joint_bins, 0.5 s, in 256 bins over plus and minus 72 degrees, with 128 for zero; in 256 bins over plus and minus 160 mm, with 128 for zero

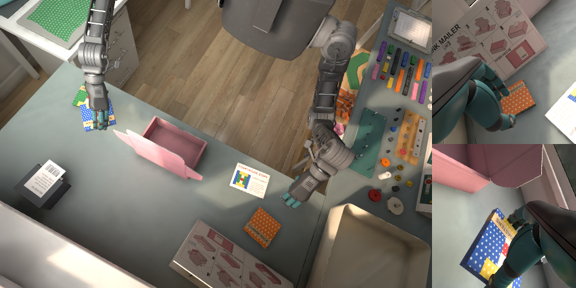R joints 30 78 -41 106 -104 39 150, 550 -405 891, 28 -22 -93, 68 74 3, 96, tips 14 -16 122, 21 109 123, 4 107 124, -12 103 122. L joints 13 21 13 122 -148 97 172, 506 340 953, 6 0 -100, -98 21 -6, 33, tips 15 -23 124, 21 -71 125, 4 -71 125, -12 -72 121. Torso joints 398. Base. Camera 802 80 1814, -36 -5 -93, -44 89 13

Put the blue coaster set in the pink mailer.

125 125 126 154 116 133 134 248 128 128 128 128 128 128 128 128 128 128 128 128 128 128 128 128 128 128 128 89 128 128 128 128 128 128 128 128 128 128 128 128 128 128 128 128
